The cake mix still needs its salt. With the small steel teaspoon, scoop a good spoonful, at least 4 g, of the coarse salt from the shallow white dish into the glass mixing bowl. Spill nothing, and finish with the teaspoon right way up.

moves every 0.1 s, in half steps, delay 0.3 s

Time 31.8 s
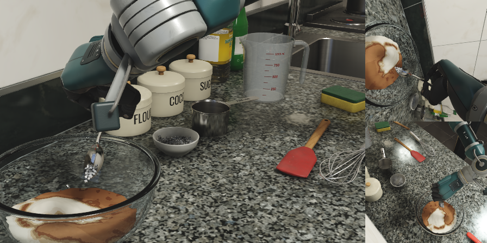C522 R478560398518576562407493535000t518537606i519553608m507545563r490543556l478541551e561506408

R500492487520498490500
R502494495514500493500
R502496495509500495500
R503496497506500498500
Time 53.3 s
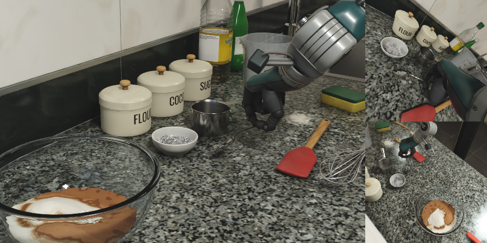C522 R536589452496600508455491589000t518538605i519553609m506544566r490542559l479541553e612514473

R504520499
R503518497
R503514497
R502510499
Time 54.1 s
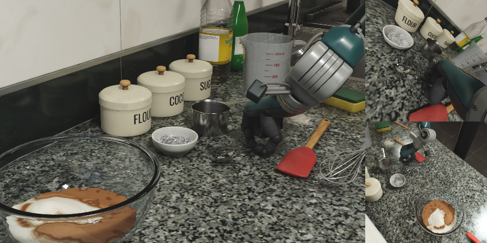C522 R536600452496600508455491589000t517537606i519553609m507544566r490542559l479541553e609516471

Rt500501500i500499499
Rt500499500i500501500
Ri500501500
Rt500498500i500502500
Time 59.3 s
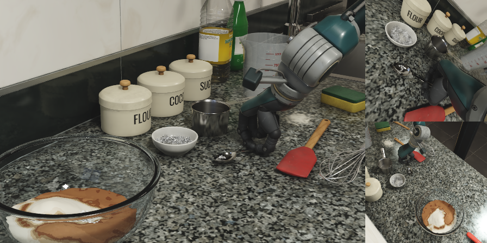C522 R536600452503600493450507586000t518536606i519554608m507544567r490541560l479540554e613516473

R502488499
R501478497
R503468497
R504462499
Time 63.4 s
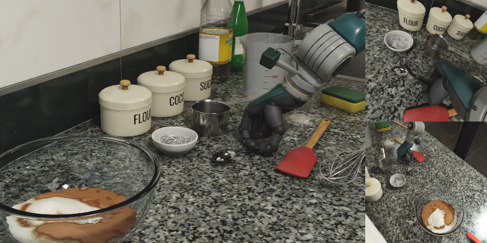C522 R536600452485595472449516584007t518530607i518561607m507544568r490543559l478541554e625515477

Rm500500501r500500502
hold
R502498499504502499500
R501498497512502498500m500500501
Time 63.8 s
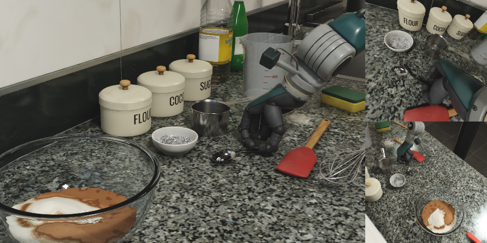C522 R536600452485595472449516584007t518531607i518563608m506544573r490540564l478539559e625515477

R500498494521502494500
R498498494527504492500
R498498494531504491500
R498498494531504491500e446498482
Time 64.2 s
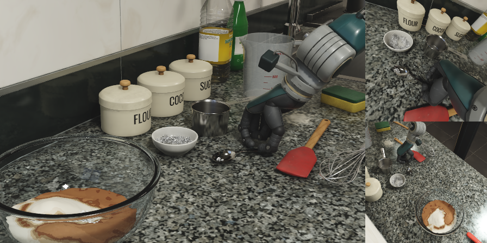C522 R536600452487597478450512586006t518531607i518563608m506543574r490540566l478539559e623515476

R500498494527502492500
R499498496519502495500
R502498499511502496500
hold
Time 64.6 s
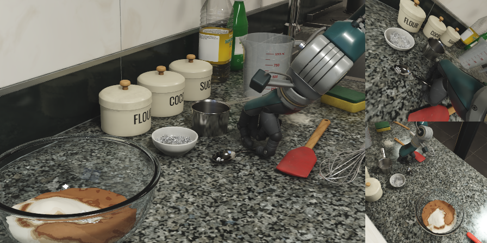C522 R535600452493600500453496588006t518531607i518563608m506543574r490540566l478539559e613516473

hold
hold
R500502496505496502500
R500504494510494505500
R502502493
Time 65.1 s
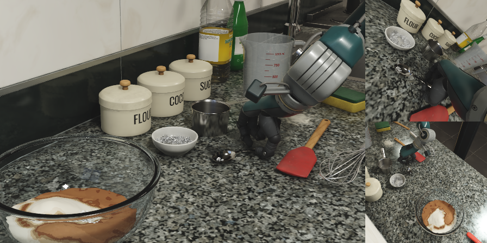C522 R535600452496600507453492588006t518531607i518563608m506543574r490540566l478539559e609516471

R503500497503500501500
hold
hold
hold
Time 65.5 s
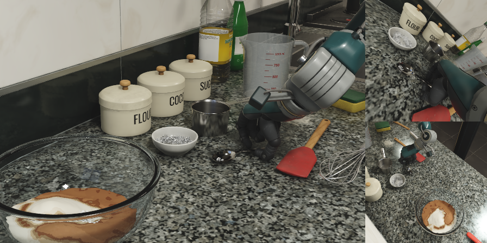C522 R535600451493599512451487586006t518531607i518563608m506543574r490540566l478539559e607516470

Rt499503500i500497500
Rt500505500i501495500
hold
Rt500503500i500495500
Ri500495500
Rt500501500i501495500
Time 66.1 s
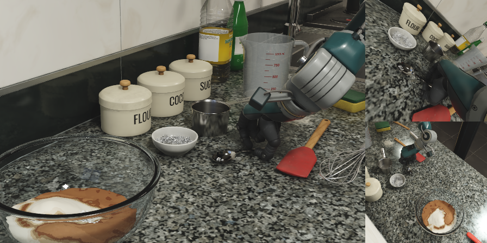C522 R535600451493599512452486586001t518535607i518559608m506543574r490540566l478539559e607516470

Rt500499500i500500499
Rt500500498i500498498m500500499
Rt500503497i500497498m500500497r500500497l501500498
Rt501504497i501495498
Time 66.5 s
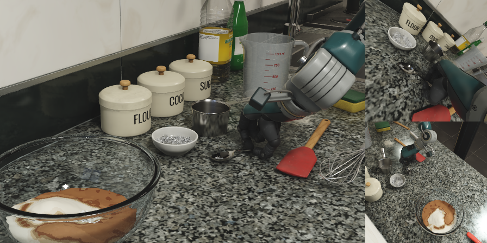C522 R535600452493599512452486586000t518536607i519555608m506543574r490540566l478539559e607516470

Rt501504498m500500497r500500497l501500497
Rt501504499m500500497r500500497
Rm500500497l501500498
Rt500504499i500496499m500500497r500500497l500500498
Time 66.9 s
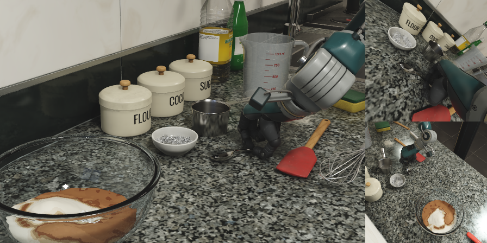C522 R535600452493599512452486586000t518537605i519554607m506543572r490540563l479539557e607516470

Ri501495498m500500497l500500498
Rm500500497r500501497l500500498
hold
Rt501505498m500500497r500501498l500501498
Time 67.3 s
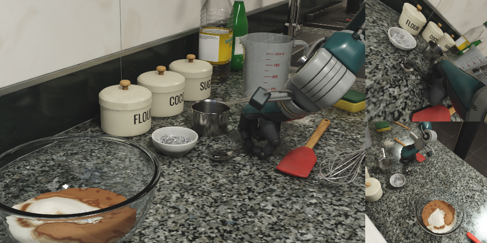C522 R535600451493599512452486586000t518537605i519554608m506543568r490540560l479539555e607516470

hold
hold
Rm500501499r500501499l500501499
hold
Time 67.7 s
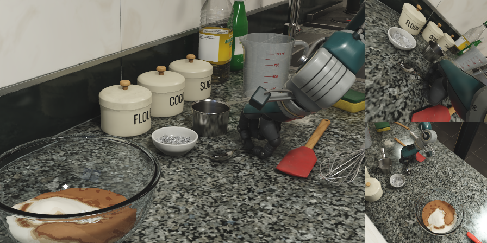C522 R535600451493599512452486586000t518537605i519554608m506544564r490541558l479540552e607516470

hold
Rm500501500r499501499l500501499
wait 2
R503502497
R503504497
R502504499t500502499i500496498r500500501l501500501
R502504499m500499502r500500502l501499502e496496500
Re496494500
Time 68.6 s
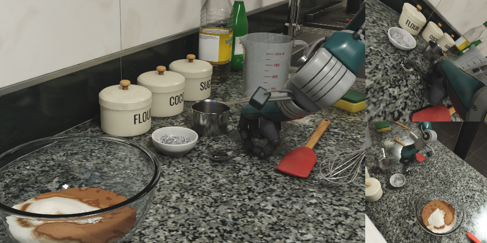C522 R535600451493599512452486586000t518537605i519554608m506545563r490543556l478542551e607516470

hold
hold
Rm500500502r500499501l500500501
hold
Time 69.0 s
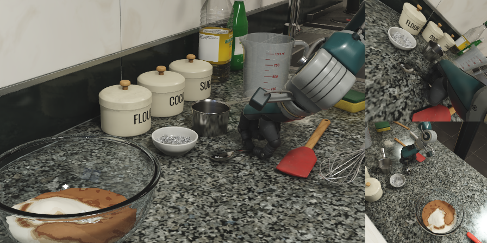C522 R535600451493599512452486586000t518536605i519553607m506544564r490542557l478541552e607515470

hold
R503504497
R505504496
R504502494
R504502494
hold
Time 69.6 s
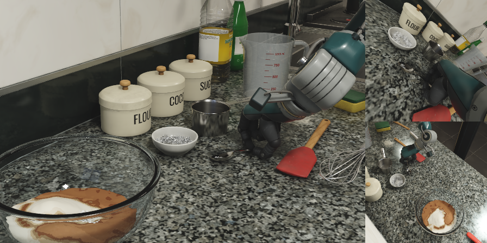C522 R535601451493599512452486586000t518536605i519553607m506544566r490542559l478541553e606515470

R505504496
hold
hold
R503498497t500502500i500498500
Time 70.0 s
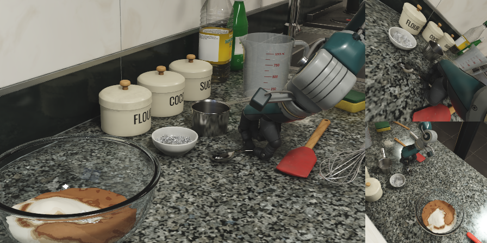C522 R535600451493599512452486587000t518536605i519554607m506544566r490542559l478541553e606515470

R504494499t500501500i500499500
R502496499t500499500i500501500
Ri500501499
Rt500497500i500502499
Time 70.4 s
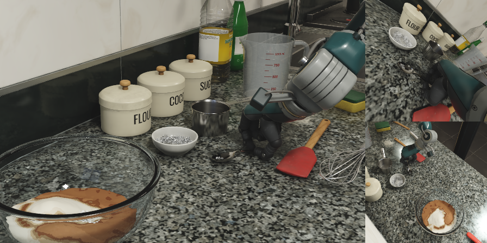C522 R535600451493599512452486586000t518536606i519554607m506544566r490542559l478541553e606515470

R504498499t500497500i500503500
R511498502497500499500t500496500i499506500m500500502r500500501l500499501
R518498508495500498500t500499500m500499503r500498503l500500502
R515498505i499504501m500499505r500498504l500500502
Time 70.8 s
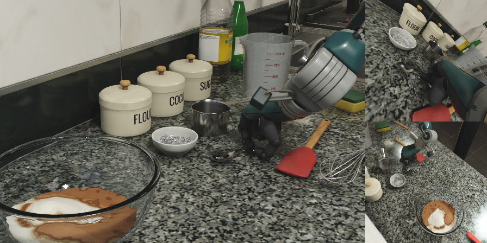C522 R535600451493599512452486586001t518534606i519555607m506544567r490542559l478541553e607515470

R506498500m500500505
Rm500500503r500500502l500500502
Rt500499501m500500502r500500502
Rt500502501i501497500m500500502r500501503l501498504
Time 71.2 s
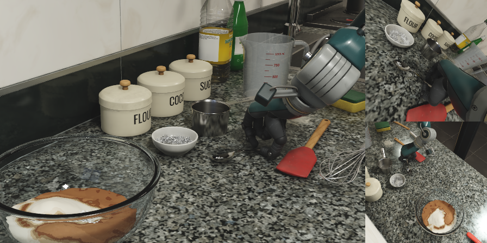C522 R538600452494599510451489587004t518533606i518561607m506543571r490540562l478541555e610515472

R505500496497500499500t500505501i501495500
R507502495495498498500t500505500i501495500l501499502
Ri500495500
R501498497499500498500i500495500
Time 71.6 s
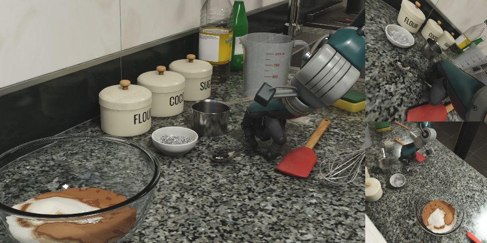C522 R537600452495599509451489587003t518533607i518560608m506543574r490540565l478539559e610515472

R501498497t500497500i500499500
R501498497500500500500t500499498i500498498m500500499
Rt500502497i500497497m500500497r500500497l500500498
Rt500504498i501495498
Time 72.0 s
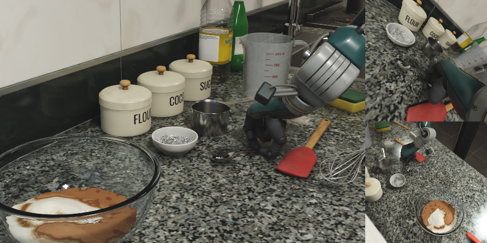C522 R538600451496600507451492587000t518537607i519555609m506543574r490540566l479539560e610515472

R504500499m500500497r500500497l501500497
Ri501495498m500500497r500500497
Rt501505498m500500497l501501498
Ri501495497m500500497r500500497l501501498
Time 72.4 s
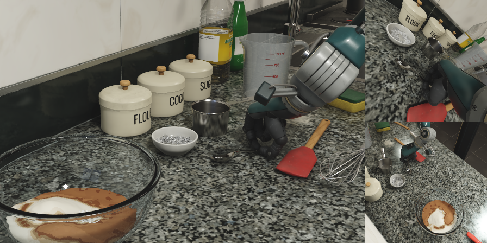C522 R538600451496600507451492587000t518536605i519554607m507543572r490540563l478539558e610515472

Rt500505498m500500497l500500498
Rm500500497r500501497l500500498
hold
Rm500500497r500501498l500501498
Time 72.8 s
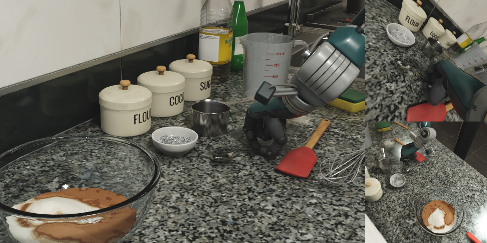C522 R538600451496600507451492587000t518536605i519554608m507543568r490540560l479540555e610515472

hold
Rm500501498r500501498l500501498
R502504499
hold
R504506499
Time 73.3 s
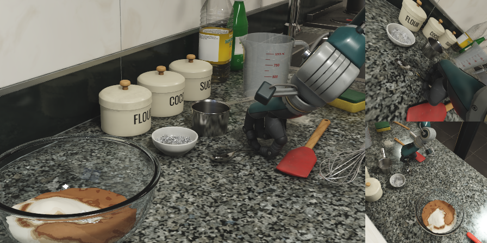C522 R538600451496600507451492587000t518536605i519554608m507543564r490541558l478541552e610515472

hold
hold
hold
R502500499t500502499i500497499
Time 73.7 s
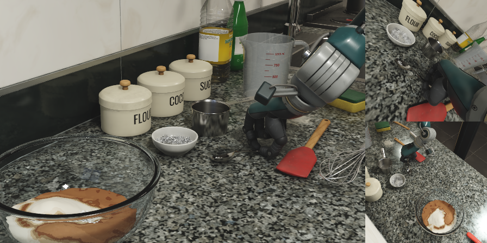C522 R538600451496600507451492587000t518536605i519554607m507544563r490542556l478541551e610515472

R502496499t500501500i500499500
Rt500499500i500501500
R504496499t500498500i500502500
Rt500497500i500503500
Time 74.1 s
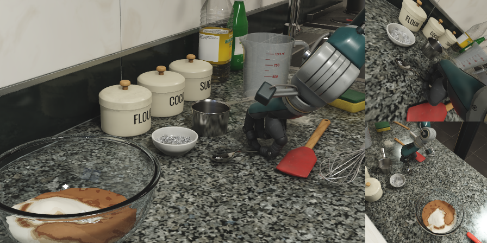C522 R538600451496600507451492587000t518536605i519554607m507544563r490542556l478541551e610515472

R501498497498500501500t500496500i500504500m500500501
R496498495490506495500t500498501i499505500m500499505r500499502l501498502
R492500495481510490500m500498507r500499506l500498505
R489500493478512487500m500499507r500499505l500499504
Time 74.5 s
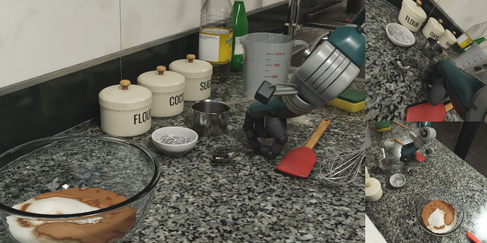C522 R538600451496600507451492587001t518534605i519556608m507544563r490542556l478541551e611515472

R489498493479512489500m500500506l500500503
R493496494485506495500m500500502r500500502
Rm500500502l500500502
R504498500500500500500m499501502r500500502
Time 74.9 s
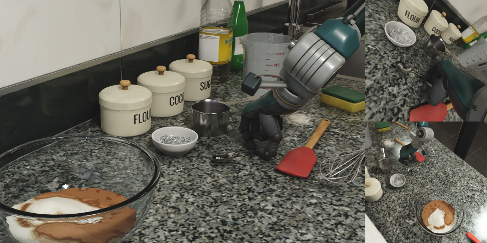C522 R536600450503600495456505590004t518532606i518561608m507543570r490541561l478539555e609515471

Rr500500502l500500502
Rm500501501r500500502
Rr500500502l501500502
Rt500505500i501495500
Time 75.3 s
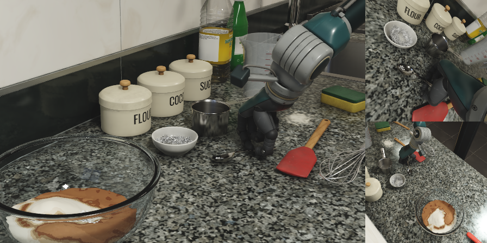C522 R535600449505599489459512590004t518533606i518561608m506543573r490541563l478539557e609515471

R502500499
Ri501495500
Ri500495500
Rt500496500i500495500
Rt500498499i500499499
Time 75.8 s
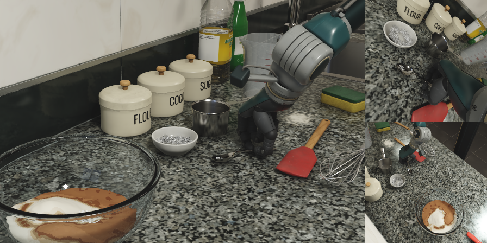C522 R535600450505599489459512590000t518536606i519558608m507544574r490541566l479539559e609515471

Rt501502498i501498498m500500497r500500498l500500498
Rt501505497i501498497r500500497
Rt500504499i500497499m500500497l501500497
Rm500500497r500500497
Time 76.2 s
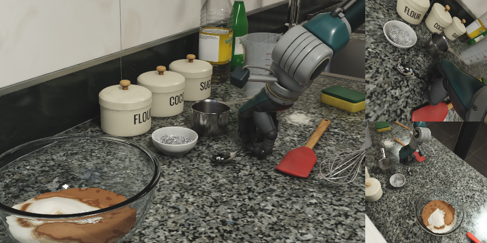C522 R535600450505599489459512590000t518534606i519554608m507544574r490541566l479539560e609515471

Rm500500497r500500497l500500498
Rm500500497l500500498
Ri500497499m500500497r499501498
hold
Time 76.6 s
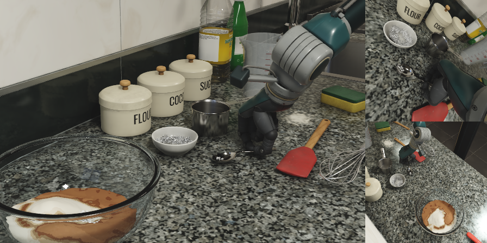C522 R535600450505599489459512590000t518536606i519554607m507544570r491541562l479539557e609515471

Rl500501499
Rt500502499i500498499
Rt500500499i500500499m500500501r501499500l500500501
Rt500499500i500501500l500499501
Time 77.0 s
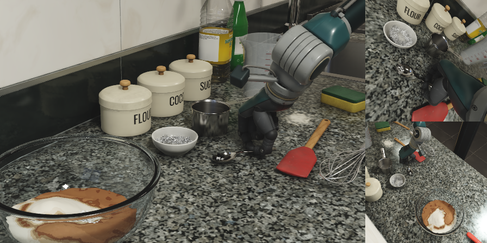C522 R535600450505599489459512590000t518536606i519553607m507544566r490541560l479540554e609515471

Rt500498500i500502500
Rt500497501i500503501
Rt500496500i499503500
Rt500498500i499506500m500500503r500500502l501500502
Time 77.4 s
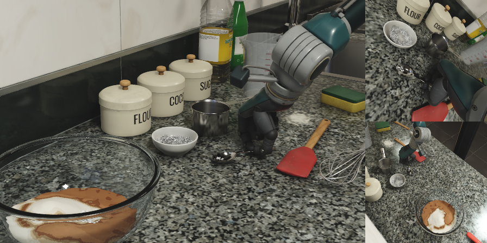C522 R535600450505599489459512590000t518535605i519554607m507544567r491541560l478539555e609515471

Rm500500502r499500503
Rm500500502r499500504l500500503
Rm500500502r500500502l500500502
Rr500500502l500500502
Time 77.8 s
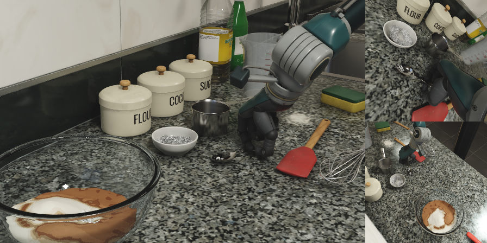C522 R535600450505599489459512590004t517532606i518559607m507544569r491540561l479539556e609515471

Rm499500502r500500502
R501498497505498502500m499500502
R503498497518496508500
R505498496526494512500m500500502
R505500496526492514500
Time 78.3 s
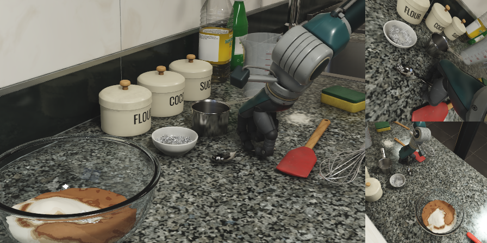C522 R535600450505599489459512590005t517532606i518561607m507544571r490540565l479539559e609515471

R503500497521494511500
Rm500500501
hold
hold
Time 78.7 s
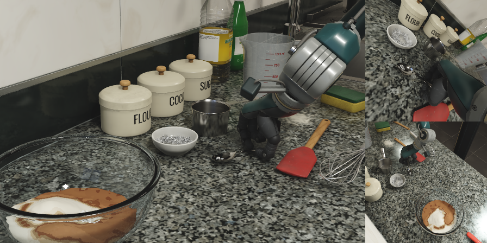C522 R535600450498600505455495589005t517532606i518561608m506543573r490540565l479539559e607515470

R504498499503500501500t500502500i500498500r500500501
R503498497503498503500t500504500i500495500
hold
R502500499501500502500t500503500i501495500
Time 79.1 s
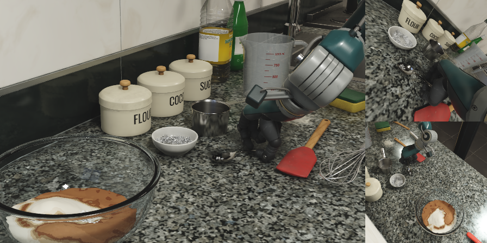C522 R535600450495599510454489588005t517532606i518561608m506543574r490540565l479539559e606516470

Ri501495500
Rt500502500i501495500
Rt500498500i500500499
Rt500501499i500498498m500500499r500500499l500500499
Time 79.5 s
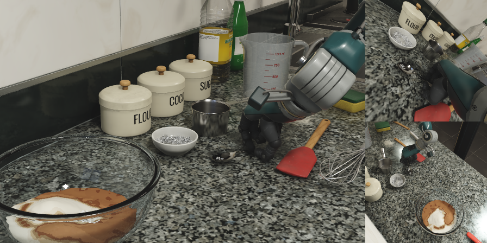C522 R535600450494599511454487588000t518536606i519556608m506543574r490540566l479539559e606516470

Rt501504497i501496497m500500497r500500497l501500497
hold
Rt501505498i501496498m500500497r500500497
Rt500502500i500497500m500500497r500500497l500500498
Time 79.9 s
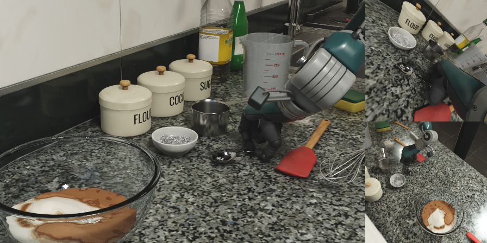C522 R535600450494599511454487588000t517536606i519554607m506543574r490540566l478539559e606516470

Ri500497499m500500497l500500498
Rm500500497r500500497l500501498
hold
Rt500503499m500501498r500501499l500501499
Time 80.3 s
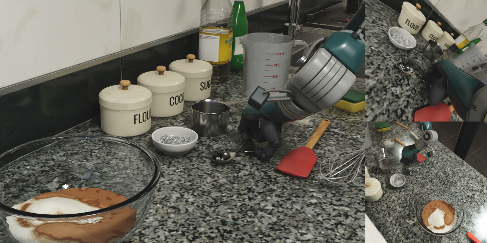C522 R535600450494599511454487588000t518537605i519554608m506543569r490540562l479539556e606516470

hold
hold
R504496499
R504492499
R501482497
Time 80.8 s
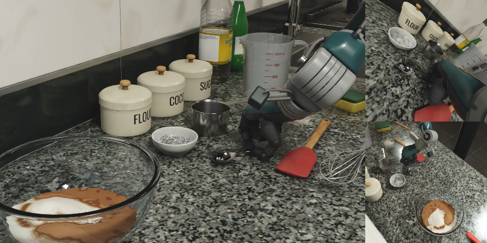C522 R535600450494599511454487588000t517537605i519554607m506544566r490541560l479540554e606516470

R501474497499500503500
R502468499496502506500
R504462500495504508500
R504458499493504511500t501504498i500496498r499501499
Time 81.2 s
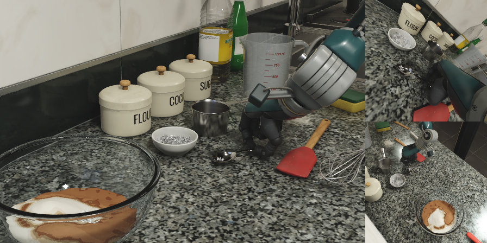C522 R535599450494599511454487588000t517537606i519553607m506544566r490541560l479540554e607516470

R502458499492504512500t501505498m500500499r499501498l500501499
R502468499493504509500m500500498l500501498
R501478497496502506500m500500497r500501498
hold
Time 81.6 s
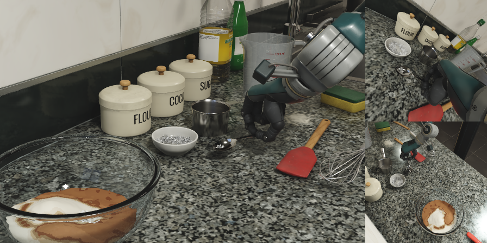C522 R535590450487599506457489589000t517537606i519553607m506544566r490541559l479541554e614515473

hold
R504498499
Rm500501500r500501499l500500499
hold
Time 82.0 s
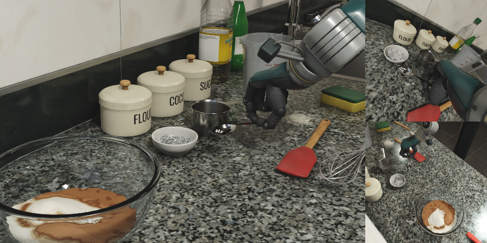C522 R535586450484599504458490590000t517537606i519553607m506544563r490542557l478541552e616515474

hold
R497496499499504498500
R489494500499510492500
R478492500498514484500
R470490500498520477500
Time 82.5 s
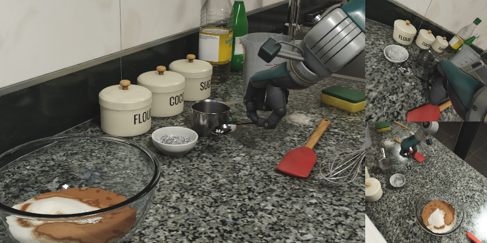C522 R535586450484599504459490590000t517537606i519553607m506545563r490543556l478541551e616515474

R467488502498524473500
R467488502498524473500
R468488501498524473500
R468488501498524473500e428476446
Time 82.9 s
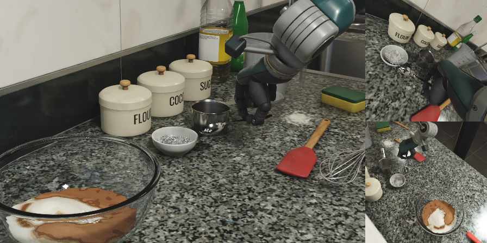C522 R530584450498600503470497595000t517537606i519553607m506545563r490543556l478541551e607514470

R468488501500524472500e427482442
R467484502500522472500e432492438
R477492502500516470500
R485490501503508467500
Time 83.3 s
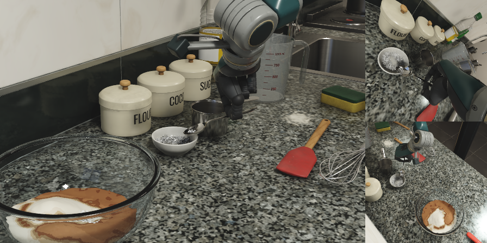C522 R523582451519598499488503599000t517537606i519553607m506545563r490543556l478541551e592510461

R493492498504502464500
R492492496504500464500
R495494498503500467500t502503498i501497499
R497498497503500469500m500499502r500499501l501500501
